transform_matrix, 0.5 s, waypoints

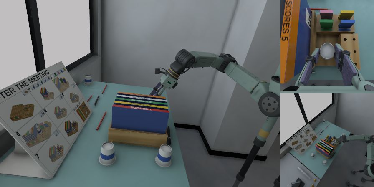R 762 -94 907, 47 1 -88, 3 -100 0, 42. Base. Camera 813 675 1269, 2 -91 -41, -99 -7 10
matrix: 0.881 0.031 0.472 0.762 0.029 -1.000 0.011 -0.094 0.472 0.004 -0.882 0.907; gripper: 0.042
base: 0.000 0.000 0.000

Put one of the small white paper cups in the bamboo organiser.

matrix: 0.881 0.031 0.472 0.761 0.029 -1.000 0.012 -0.094 0.472 0.003 -0.882 0.888; gripper: 0.041
